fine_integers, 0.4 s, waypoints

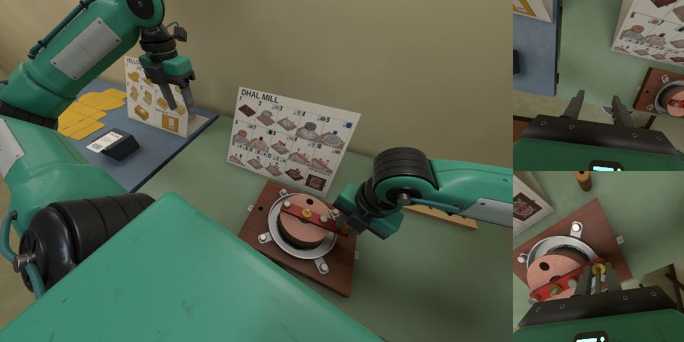R 383 -50 128, 0 0 -100, -17 -99 0, 25. L 368 460 300, 0 0 -100, 17 -99 0, 53. Base. Camera 118 45 547, 54 36 -76, 56 -83 0
38289,-4952,12806,-31297,2684,-12,2456,36774,46020,30029,31267,2710,18,5348,0,0,0

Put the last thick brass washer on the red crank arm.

38284,-4914,12745,-31306,2685,-2,4356,36749,46037,30023,31268,2710,17,5348,-7,12,4
